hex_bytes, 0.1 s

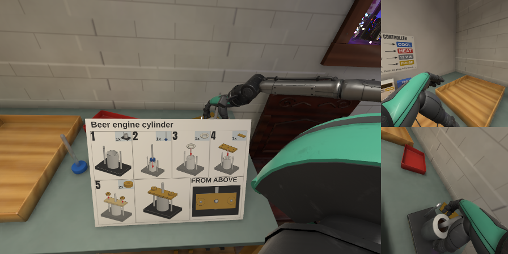R 121 438 543, 0 100 0, -62 0 79, 70, tips 15 4 125, 24 90 126, 6 89 125, -10 40 66, -21 39 60. L -479 351 85, -9 67 73, 87 41 -27, 96, tips 15 12 123, 21 -106 124, 4 -106 125, -13 -107 122, -28 -104 102. Base. Head -41 37. Camera 555, 4 66 75, 100 -6 0

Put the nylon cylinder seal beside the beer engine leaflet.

80080080080080080078E8018118008007EC8008007E0800800800800800800800800800800800800800000800800800800800800800800800800800800800800800800800800800800
